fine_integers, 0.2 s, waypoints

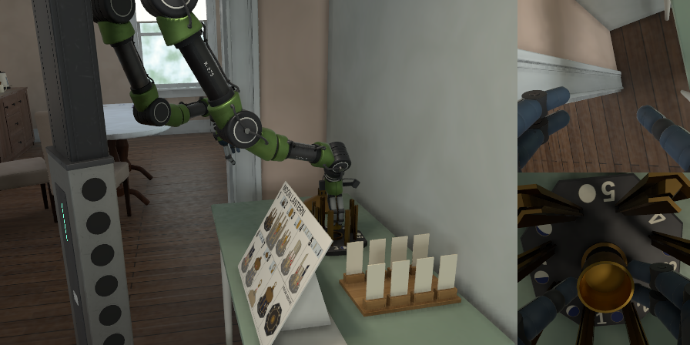R 609 -250 88, 4 -5 -100, -51 -86 2, 40, tips 0 -29 145, 12 29 147, -12 29 147. L 598 362 180, 48 13 -87, -60 -67 -43, 59, tips 0 38 145, 12 -38 146, -12 -38 146. Base. Camera -407 -1303 682, 54 79 -29, 82 -57 -2
60877,-24967,8839,29931,-8200,813,4038,0,-2880,14475,1151,2857,14651,-1152,2879,14654,59818,36192,17951,-25518,10609,-5802,5931,0,3850,14514,1152,-3791,14649,-1151,-3791,14649,0,0,0

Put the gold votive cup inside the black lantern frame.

60797,-24980,6043,29931,-8210,891,2545,0,-1923,14268,1152,1975,14463,-1151,1989,14465,59806,36195,17943,-25519,10609,-5801,5946,0,3878,14516,1152,-3837,14653,-1152,-3837,14653,-2,0,0
